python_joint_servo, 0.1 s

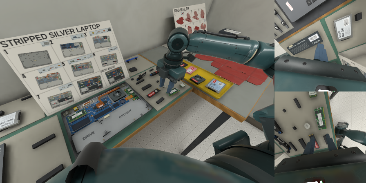R joints 89 64 -86 117 92 -93 129, 399 -271 59, 0 1 -100, -97 -23 0, 37. L joints 112 80 -100 116 -81 99 -76, 368 369 110, -1 0 -100, 92 -38 -1, 0. Torso joints 254. Base. Head -20 46. Camera 105 -28 401, 66 -24 -72, -34 -94 0
right.servo_j([1.560, 1.120, -1.493, 2.044, 1.601, -1.627, 2.260])
right.gripper.move(0.037)
left.servo_j([1.949, 1.393, -1.746, 2.029, -1.417, 1.722, -1.320])
left.gripper.move(0.000)
torso.move(0.254)
base.move(0.000, 0.000, 0.000)
head.move(-0.346, 0.800)

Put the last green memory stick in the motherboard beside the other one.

right.servo_j([1.555, 1.213, -1.491, 2.020, 1.595, -1.633, 2.150])
left.servo_j([1.948, 1.393, -1.747, 2.029, -1.418, 1.720, -1.320])
